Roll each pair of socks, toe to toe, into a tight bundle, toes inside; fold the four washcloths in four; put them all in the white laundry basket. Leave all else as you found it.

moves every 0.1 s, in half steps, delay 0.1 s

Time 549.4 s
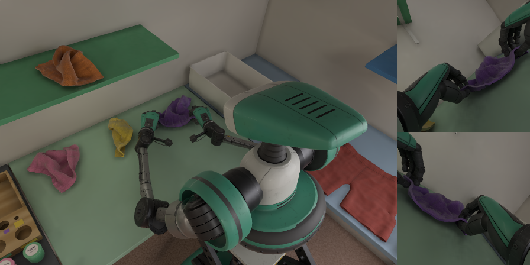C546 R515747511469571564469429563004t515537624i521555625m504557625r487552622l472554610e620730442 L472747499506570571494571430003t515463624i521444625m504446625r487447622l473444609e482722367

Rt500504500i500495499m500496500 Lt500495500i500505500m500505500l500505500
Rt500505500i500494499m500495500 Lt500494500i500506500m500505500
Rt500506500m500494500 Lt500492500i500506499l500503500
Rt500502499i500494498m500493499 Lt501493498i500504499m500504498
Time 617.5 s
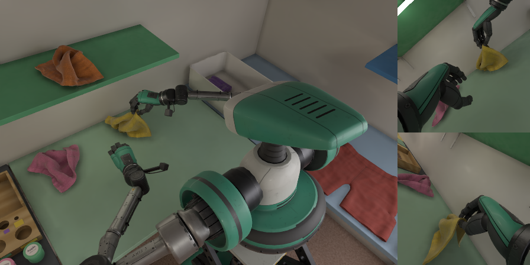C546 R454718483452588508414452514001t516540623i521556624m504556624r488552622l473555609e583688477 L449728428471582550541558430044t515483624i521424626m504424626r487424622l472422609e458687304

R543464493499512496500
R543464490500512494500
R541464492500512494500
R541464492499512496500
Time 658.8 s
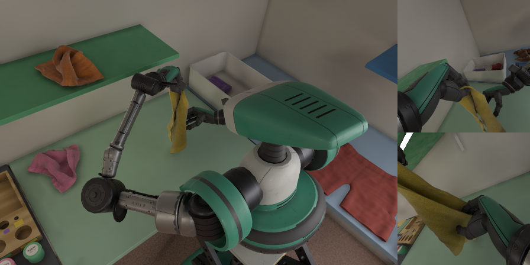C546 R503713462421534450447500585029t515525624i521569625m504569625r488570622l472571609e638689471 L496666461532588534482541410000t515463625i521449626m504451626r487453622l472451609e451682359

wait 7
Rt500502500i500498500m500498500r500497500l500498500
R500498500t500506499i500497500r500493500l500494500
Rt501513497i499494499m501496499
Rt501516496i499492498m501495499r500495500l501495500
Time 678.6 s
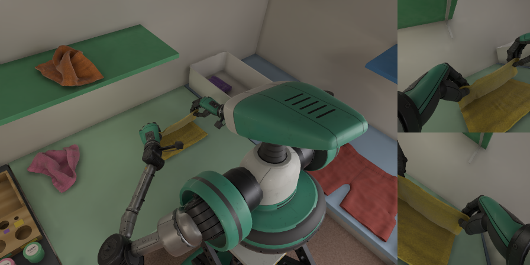C546 R517730498449580531438441552000t517543622i521559625m504557625r488553622l472556609e639684472 L478728462511573568538560429000t515462625i521449626m504451626r487453622l472451609e464714329

R515522484507500507500 L515526481507500504500
R515524484507500507500 L515526481508500506500
R515524484505500506500 L515524481508500506500
R515524484505500506500 L515524481508500506500
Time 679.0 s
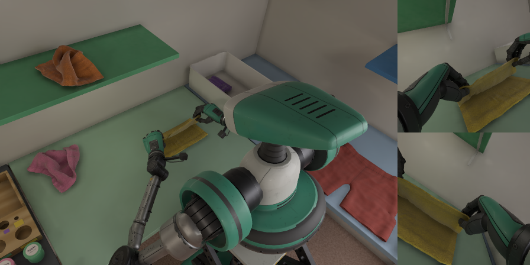C546 R520735494444575535442435548000t517543622i521559625m504556625r488553622l472555609e641686470 L481733458508570571535565433000t515462625i521449626m504450626r487453622l472451609e471719324

R513524485507500507500 L513526482507498504500
R512526486e499508499 L513528485504498504500
R510526488 L512528486503500503500
R507524490501500501500 L510528488
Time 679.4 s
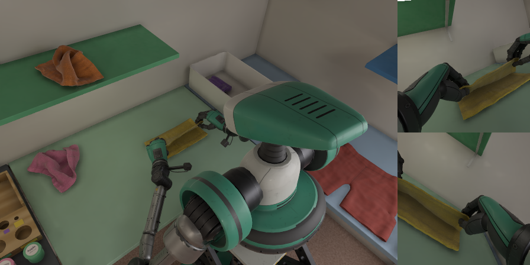C546 R523740491441572538445430546000t517543622i521559625m504556625r488553622l472555609e642689468 L484739454505567574533569436000t515462625i521449626m504450626r487453622l472451609e480725319

R509526489 L508526488501500501500
R509526489 L509528489
R509524492501500501500 L509526489501500501500
R506514495 L507516493
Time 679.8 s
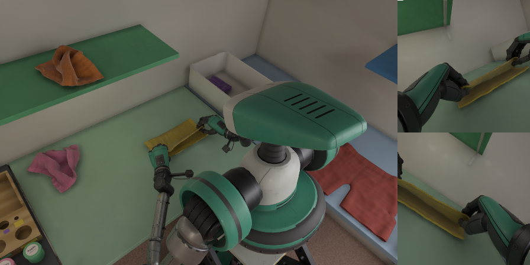C546 R524745489441571538445430545000t517543622i521559625m504556625r488553622l472555609e642691468 L486745452505566575532570436000t515462625i521449626m504450626r487453622l472451609e487728316

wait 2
R500500500
Ri500490497m500497499
Rt500511496 L499498501t502486495i499508497m500503498r500498500l500498500
R499498501 L499496501t501493498i500502499m500499499r500495500l500495500
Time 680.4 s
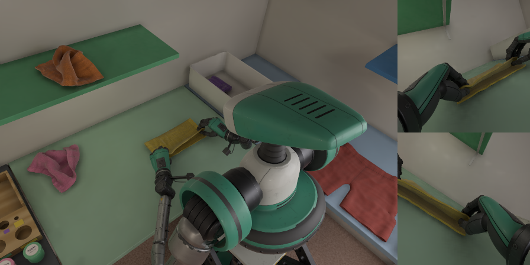C546 R525747488440570538445429545000t517543622i521559625m504556625r488553622l472555609e642691467 L487747451504566575531571437000t515462625i521449626m504450626r487453622l472451609e490730315

R499496501t499507498i499492497m500498499r500502500l500502500 Lt500502500i500493500m500492500r500490500l500490500
R499494501t498497501i499498499m500502500r500506500l500505500 L500496500t500499500i500496500m500496500r500494500l500494500
Rt498491502i500501500m500504501r500508500l501506500 L499496501t500505500i499490500m500491500r500492500l500495500
R500496500t498490502r500506500l500506500 L499496501t500502500i500497499m500497500r500497500l500497500
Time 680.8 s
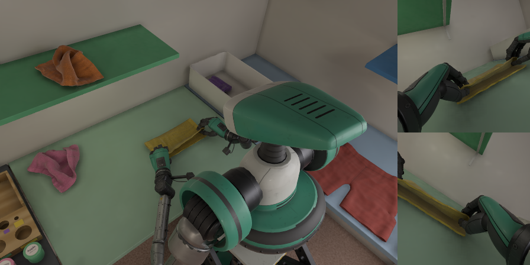C546 R525747488440570538445429545000t517543622i521559626m504556625r488555622l472557609e642691467 L487746451504566575531571437003t515462624i521444626m504445626r487445622l472443609e490729315

R500496500t498489502i500504500m501505501r500505500l500506500 L500496500t500506500i500495500m500494500r500494500l500493500
R500496500t499495501i500502500m500503500r500502500l500503500 L501496499t500502500i500500499m500499500r500498500l500496500
R501496499t500495500i500505500m500505500r500504500l500505500 L500496497t500506500i500495500m500495500r500494500l500493500
R503494497t500499500i500502500m500502500r500502500l500502500 L502496496t500502500i500499500m500498500r500498500l500498500
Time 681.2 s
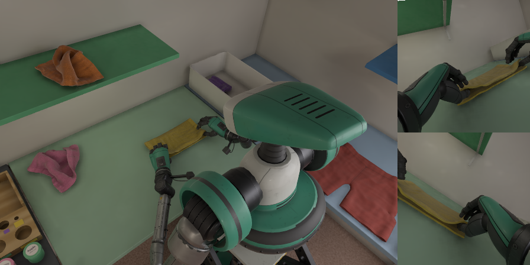C546 R525746488440570538445429545015t515531625i521561625m504562626r488562622l472564609e642691467 L487746451504566575531571437013t515467625i521439625m504439626r487439622l472437609e489729315

R506494495t500496500i500505500m500505500r500505500l500505500 L504494493t500506500i500494501m500494500r500494500l500494500
R509496492t500498500i500502500m500502500r500502500l500502500 L505494490t500502500i500498500m500498500r500498500l500498500
R512496489t500496500i500504500m500504500r500504500l500504500 L506494486t500505500i500495500m500495500r500495500l500495500
R513496488t500498500i500501500m500501500r500502500l500502500 L508496482t500501500i500499500m500499500r500499500l500499500
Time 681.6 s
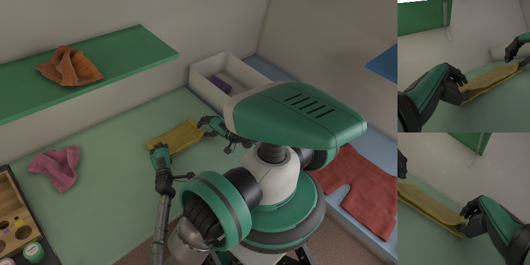C546 R526745487440570538445429545023t515528625i521566625m504566625r488566622l472568609e643690467 L487745450504566575531571437022t515472625i521435626m504435626r487434622l472432609e489729314

R516496485t500497500i500503500m500503500r500503500l500503500 L509496481t500504500i500496500m500497500r500497500l500496500
R519496485m500501500 L511496479t500502500i500499500l500498500
R519494485t500497500i500503500m500503500r500503500l500503500 L511496479t500503500i500497500m500497500r500497500l500497500
R516496485r500502500 L509496481
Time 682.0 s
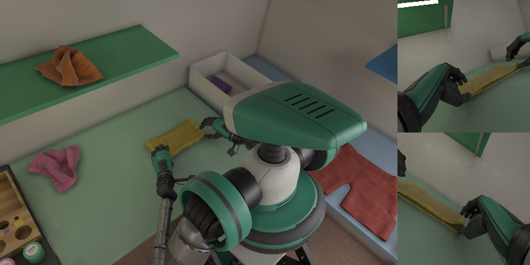C546 R529744484440570539445429545028t515525625i521568625m504569626r487569622l472571609e646688466 L489744446504566575531571437028t514475624i521432626m504432626r487431622l472429609e491728310

R510498490 L505496487
hold
L500500500
hold
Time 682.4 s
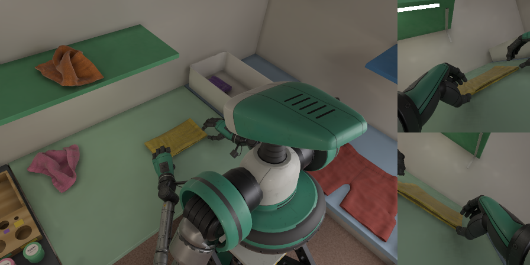C546 R532744482440570538445429545032t515523625i521570625m504571626r487571622l472573609e648687465 L491743443505566575531571437031t514476624i521430626m504430626r487429622l472427609e492727307

R499498501499502499500t500499500i500501500m500501500r500501500l500501500 L500498500497498500500e487492501
R496490501492502488500 L493490496489494500500e455478504
R493482501487500477500t501498500i500502500m500502500r500502500l500502500 L486482491480488499500t501501500m500499500r500499500l500499500e433466508
R492480500484500474500m500501500 L481482488473486498500e432464515
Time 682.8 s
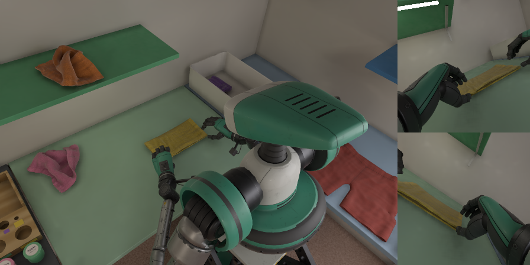C546 R531743483445575536442434548033t514523625i521571625m504571626r487572622l472574609e647686466 L490742443502569572534567434031t514476624i521430626m504430626r487429622l472427609e488725308

R490478498484500474500t500498500i500502500m500502500r500502500l500502500 L481482488472486499500i500499500e444468519
R492480497484500471500 L483484488472486499500
R492480500484500471500t500498500i500502500m500502500r500502500l500502500 L483482488472486499500t500501500
R489482500483500473500 L478482488472486499500
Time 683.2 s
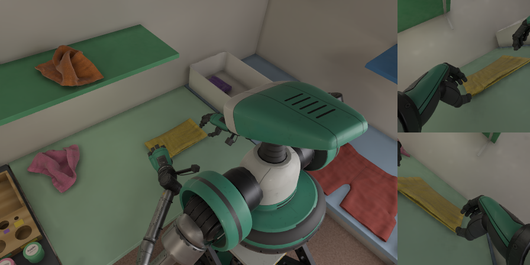C546 R530739482462588527431453555037t515521625i521573625m504573626r487574622l472576609e647682467 L485739439496582557543553426033t515477624i521429626m504429626r487428622l472427609e476719311

R485484498483498473500t500498500i500502500m500501500l500502500 L474482486473486500500
R482488498488488478500r500501500 L467486482482488501500
R477490496493476487500t500498500m500502500r500502500 L461490476490488504500l500499500
R475492496497470491500i500501500r500501500 L454492474494488505500
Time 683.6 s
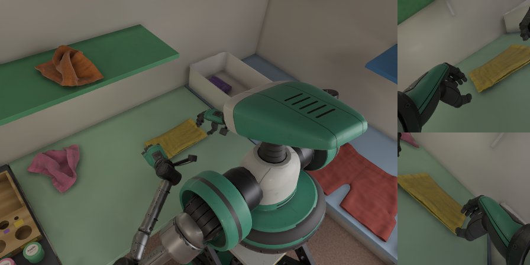C546 R527736482477596517421471554041t515519625i521575626m504575626r487575622l472578609e642681471 L479736435491590542550540424034t515478624i521429626m504429626r487428622l472427609e471716315

R473494498497468494500t500498500i500502500r500502500l500502500 L451494474496490507500
R472496499497468494500 L449494474496490507500e481468477
R470496500497470494500t500498500m500501500 L450494473497488506500t500501500i500499500m500499500r500499500
R469494499497470494500i500501500r500501500e470490517 L450494473497488506500
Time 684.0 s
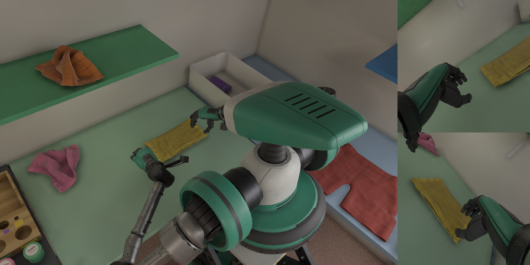C546 R521735481479597510409476534044t515517625i521577626m504576626r487577622l472579609e638680473 L468735429484591538554540426034t515478624i521429626m504429626r487428622l472426609e468711311

R469494499497468491500t500498500i500501500m500502500r500502500l500502500 L450496473494490505500
R469494499497468491500i500501500 L447494473494490505500
R470496498496468493500i500502500m500502500 L447494473496488507500
R473496498497468494500 L450496473496488507500
